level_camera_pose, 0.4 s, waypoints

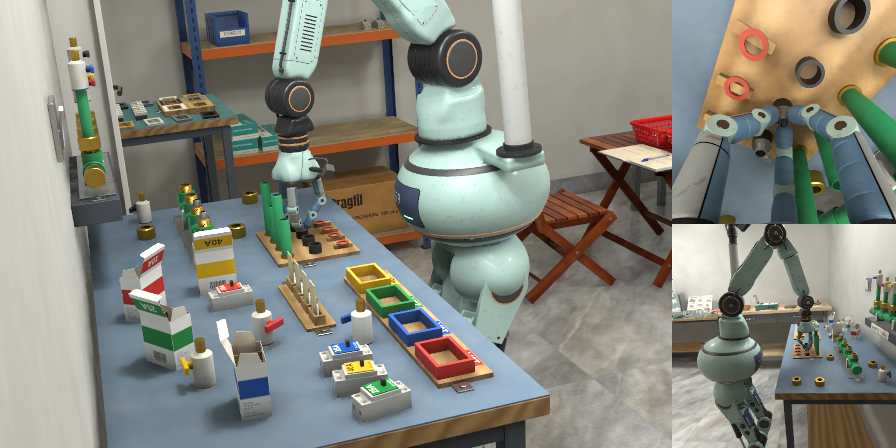R -113 534 1701, -1 100 0, -96 -1 -29, 11, tips 0 -14 147, 11 6 148, -12 7 148. Base. Camera 574, -2 30 95, 100 8 0
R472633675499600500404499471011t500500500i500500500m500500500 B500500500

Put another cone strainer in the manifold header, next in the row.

R472632675500600500404500471000t500510495i489494493m511493493
